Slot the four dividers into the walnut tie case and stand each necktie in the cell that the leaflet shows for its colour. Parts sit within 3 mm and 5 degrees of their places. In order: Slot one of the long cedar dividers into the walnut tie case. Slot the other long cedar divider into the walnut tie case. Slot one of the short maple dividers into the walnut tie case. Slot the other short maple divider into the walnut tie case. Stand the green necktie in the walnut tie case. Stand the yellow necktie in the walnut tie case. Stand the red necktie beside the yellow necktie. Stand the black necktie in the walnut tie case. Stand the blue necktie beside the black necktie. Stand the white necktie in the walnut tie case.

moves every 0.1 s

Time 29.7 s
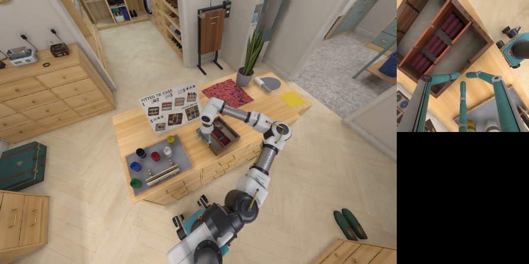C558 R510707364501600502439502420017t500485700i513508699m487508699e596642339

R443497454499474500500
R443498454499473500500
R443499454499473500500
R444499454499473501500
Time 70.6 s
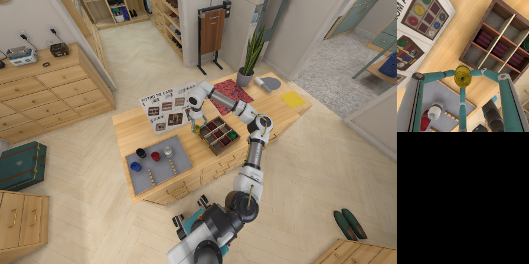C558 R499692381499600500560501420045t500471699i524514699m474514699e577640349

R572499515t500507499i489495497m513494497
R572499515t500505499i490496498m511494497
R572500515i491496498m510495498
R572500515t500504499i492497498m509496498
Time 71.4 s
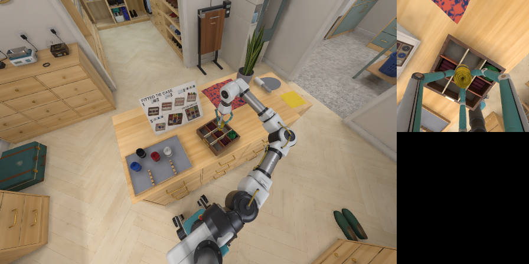C558 R541694392499600500560500420046t500470699i525515699m475514699e603645334

R537505507500500499500t500507498i488494496m513493496
R524506504i488494497
hold
R505502500t500510498i485493496m516492496
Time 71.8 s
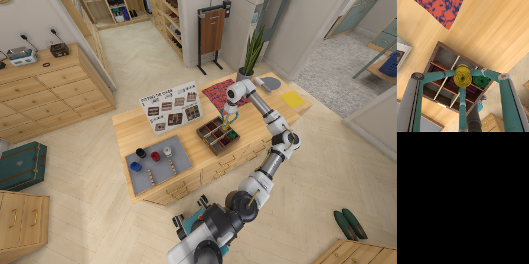C558 R549696393500600500560500420045t500470698i525514699m475514698e607647330

Rt500511498i484492496m517491495
hold
Rt500510498
Rt500509498i485492496m516492495
Rt500508498i487493496m515493496
hold
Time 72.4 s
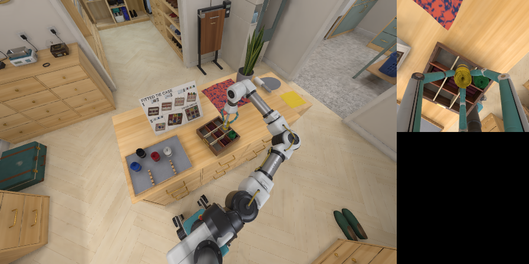C558 R549696394500600500560500420045t500471698i525514699m475514698e607647330

Rt500507499i488494497m514493496
hold
hold
R500503498
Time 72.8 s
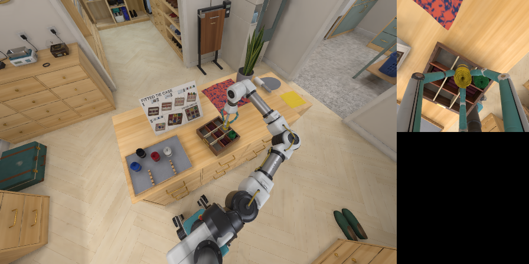C558 R549696394500600500560500420045t500470699i525514699m475514698e607647330

R500510498i488495497m513493497
R500519498m512493497
R499525498t500507499i489495497
R499526498m512494497
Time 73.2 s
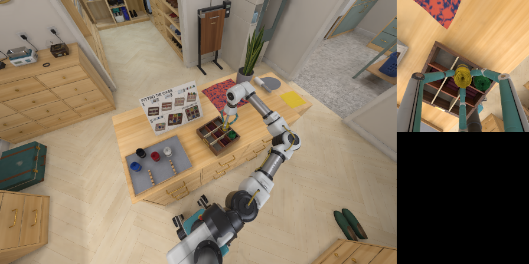C558 R549701394500600500560500420045t500470699i525514699m475514698e608648329

R499524498t500506499
R500519498i490496498m511495497
R500514499i491496498
R500508499t500505499
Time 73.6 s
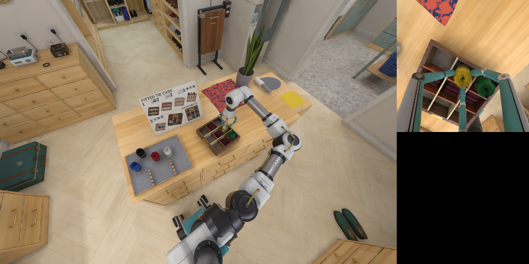C558 R549708394500600500560500420045t500470699i525514699m475514698e609649329

R500505499t500504499i493497498m508496498
Rt500501500i498499500m503499500
R499501498t500499500i500501500m499500500
R499500498t500499500i501500500m499500500
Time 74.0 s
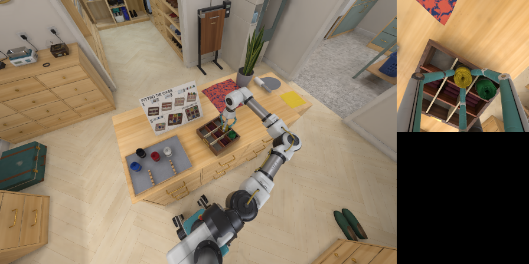C558 R549709394500600500560500420048t500469699i526515699m474515699e609649329

Rt500498500i501500500m498501500
Rt500498500i501501500m498501500
Rt500494500i505503500m495503500
Ri507504500m495503500
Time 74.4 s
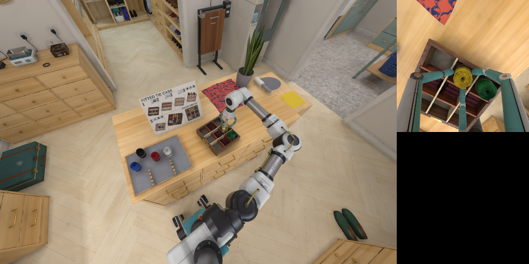C558 R549710394500600500560500420052t500467699i528516699m472516699e609649328

Rm496503500
R500497498t500498500m497502500
R500490499t500497501m497502501
R500483498
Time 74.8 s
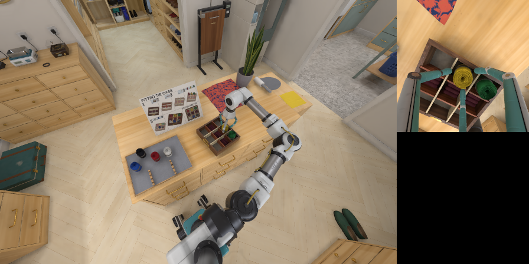C558 R549709393500600500560500420066t500461699i534520699m466519699e609649328

R497476498
R493474495
R481478490
R467483484
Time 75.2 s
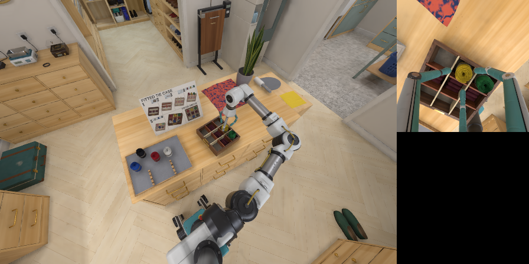C558 R547703393500600500560500420068t500459700i534520699m465520700e608648329

R452488478
R442492473e480492518
R436494470e476490520
R433496468e471489522
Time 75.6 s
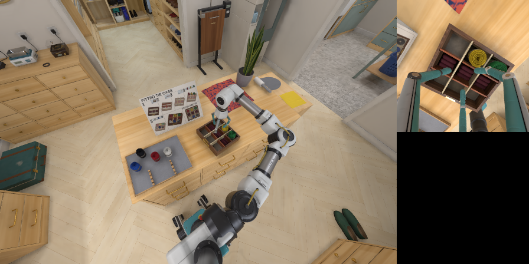C558 R532700386500600500560500420068t500459700i534520699m465520700e602646335

R432497467
R431498467
R432498467
R432498467
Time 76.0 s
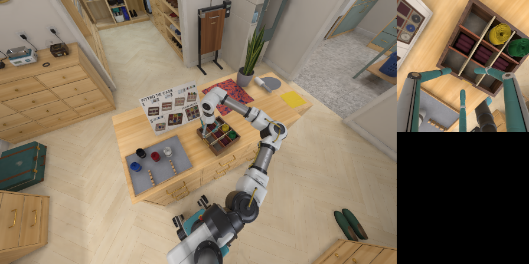C558 R512699376501600500560500420068t500459700i534520699m465520700e591643342

R431498467e455494523
R431498467e451492522
R431499468500500501500e449491520
R432499468
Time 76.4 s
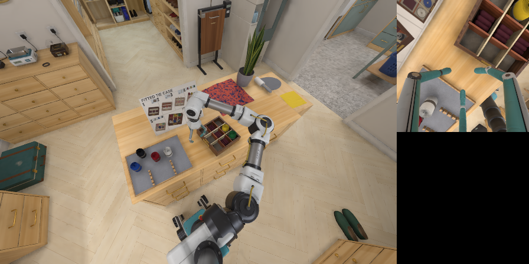C558 R491699366501600500560500420068t500459700i534520699m465520700e576640349

R432499468
R432499467
R432499467
R431499467
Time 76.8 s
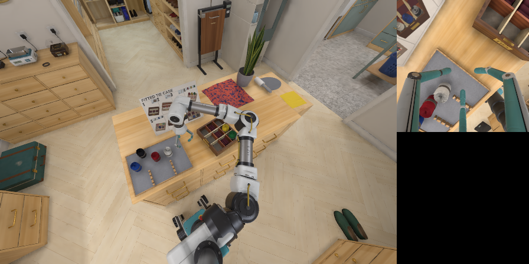C558 R470699357500600500560500420068t500459700i534520699m465520700e558638354

R431499467e436493504
R431500467
R432500468
R433502468
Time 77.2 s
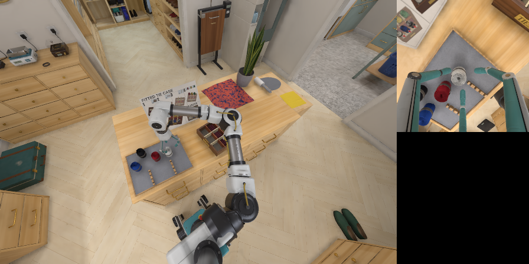C558 R449699348500600500560500420068t500459700i534520699m465520700e537636355

R438503471
R445504473
R458505479
R470505484
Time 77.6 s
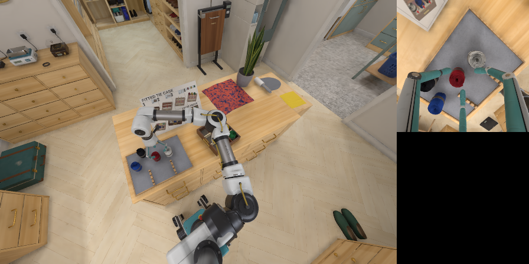C558 R432701340500600500560500420068t500459700i534520699m465520700e519636353

R482505491
R490504494
hold
hold
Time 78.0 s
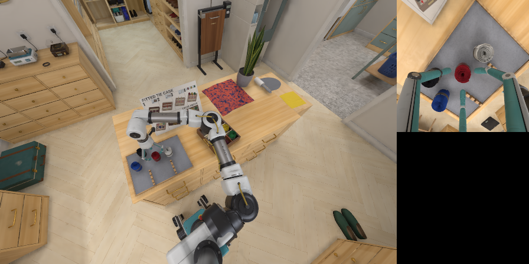C558 R428703338500600500560500420068t500459700i534520699m465520700e515637352

hold
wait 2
R500503499
R500508499
R500514499
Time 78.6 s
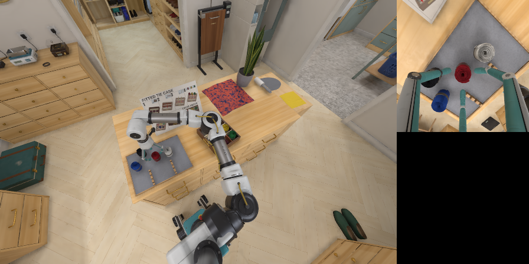C558 R427704338500600500560500420068t500459700i534520699m465520700e515638352

R500517499t500503500i498499501m503499500
R500516499t500506500i493496501m508496500
R500512499i496497500m505497500
R500508499t500506500i495497500m505497500
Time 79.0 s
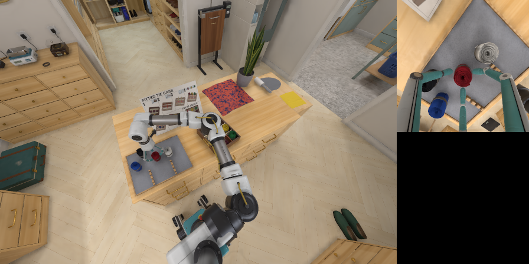C558 R427709338500600500560500420056t500465700i530517700m471517700e515640352

R500505499t500503499i497498499m503498499
Rt500508498i489494498m510494498
Rt500512496i482490495m516490495
Rt500516496i478487494m521488494
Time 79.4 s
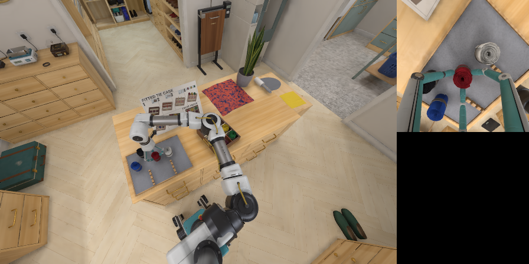C558 R427710338500600500560500420048t500470698i527515699m474515699e515641352

hold
Ri479488494
Rt500513497m520489494
R499498498t500512497i480489494m519490494
R499491498t500511498i481490495m517491495
R500480499t500509498i482490495m516492496
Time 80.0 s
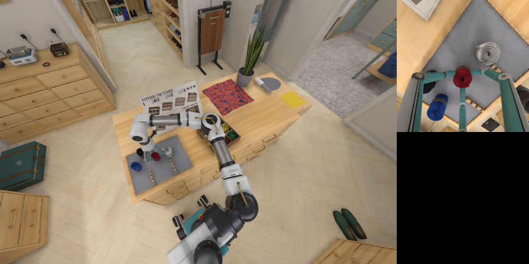C558 R427709338500600500560500420045t500472698i526515699m475514699e515641352

R501463499i483491495m515493496
R503449500t500508499i484491496m514494497
R509447504t500507499i485492496m513495497
R516453508i486492496
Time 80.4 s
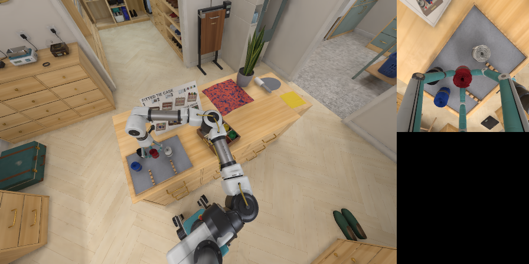C558 R429696339500600500560500420045t500471699i526515699m475514699e516635351

R530468517t500506499i488494497m511497498
R543482525t500505499i489494497m510497498
R554492533t500504499i490495498m508497498
R562497537t500503499i491495498m508497498e562503509
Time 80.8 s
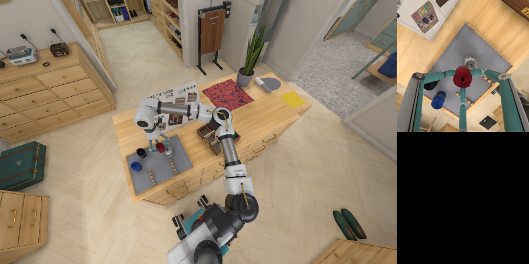C558 R441690347499600500560500420046t500470699i526515699m475515699e527632353

R565498539
R567499540t500506499i489494497m510496498
R567498540t500509498i485493496m513494496
R567499540t500510498i484492496m514493496
